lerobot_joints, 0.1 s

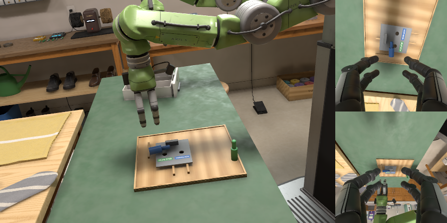R joints 21 2 87 30 139 165 -67, 541 -243 275, 11 49 -87, -98 22 0, 46, tips 18 -31 146, 18 31 147, -18 31 147, -18 -31 147. L joints -16 55 6 42 133 130 49, 669 33 151, 0 0 -100, 17 98 0, 56, tips 18 36 147, 18 -36 146, -18 -36 146, -18 36 147. Torso joints 759. Base. Camera 817 782 551, -23 -86 -46, -94 33 -13
{"right_j1.pos": 21.3, "right_j2.pos": 1.9, "right_j3.pos": 87.2, "right_j4.pos": 29.6, "right_j5.pos": 138.9, "right_j6.pos": 165.2, "right_j7.pos": -67.3, "right_grip.pos": 36, "right_thumb_x.pos": 18.3, "right_thumb_y.pos": -30.9, "right_thumb_z.pos": 146.5, "right_index_x.pos": 18.4, "right_index_y.pos": 30.8, "right_index_z.pos": 146.7, "right_middle_x.pos": -18.4, "right_middle_y.pos": 30.9, "right_middle_z.pos": 146.9, "right_ring_x.pos": -18.4, "right_ring_y.pos": -30.9, "right_ring_z.pos": 146.7, "left_j1.pos": -15.6, "left_j2.pos": 55.0, "left_j3.pos": 6.0, "left_j4.pos": 42.3, "left_j5.pos": 133.3, "left_j6.pos": 129.7, "left_j7.pos": 48.7, "left_grip.pos": 44, "left_thumb_x.pos": 18.4, "left_thumb_y.pos": 36.1, "left_thumb_z.pos": 146.5, "left_index_x.pos": 18.4, "left_index_y.pos": -35.8, "left_index_z.pos": 146.3, "left_middle_x.pos": -18.4, "left_middle_y.pos": -35.7, "left_middle_z.pos": 146.3, "left_ring_x.pos": -18.4, "left_ring_y.pos": 35.8, "left_ring_z.pos": 146.7, "t1.pos": 759.2, "forward.pos": 0.0, "left.pos": 0.0, "turn_left.pos": 0.0}

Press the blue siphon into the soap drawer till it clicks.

{"right_j1.pos": 21.3, "right_j2.pos": 1.9, "right_j3.pos": 88.6, "right_j4.pos": 27.8, "right_j5.pos": 139.9, "right_j6.pos": 164.1, "right_j7.pos": -66.4, "right_grip.pos": 36, "right_thumb_x.pos": 18.3, "right_thumb_y.pos": -30.9, "right_thumb_z.pos": 146.5, "right_index_x.pos": 18.4, "right_index_y.pos": 31.1, "right_index_z.pos": 146.7, "right_middle_x.pos": -18.4, "right_middle_y.pos": 31.2, "right_middle_z.pos": 146.9, "right_ring_x.pos": -18.4, "right_ring_y.pos": -31.4, "right_ring_z.pos": 146.7, "left_j1.pos": -15.6, "left_j2.pos": 55.3, "left_j3.pos": 5.8, "left_j4.pos": 42.7, "left_j5.pos": 132.9, "left_j6.pos": 130.4, "left_j7.pos": 48.3, "left_grip.pos": 44, "left_thumb_x.pos": 18.4, "left_thumb_y.pos": 36.7, "left_thumb_z.pos": 146.5, "left_index_x.pos": 18.4, "left_index_y.pos": -36.0, "left_index_z.pos": 146.2, "left_middle_x.pos": -18.4, "left_middle_y.pos": -35.8, "left_middle_z.pos": 146.3, "left_ring_x.pos": -18.4, "left_ring_y.pos": 36.3, "left_ring_z.pos": 146.7, "t1.pos": 746.4, "forward.pos": -0.1, "left.pos": 0.0, "turn_left.pos": 0.0}
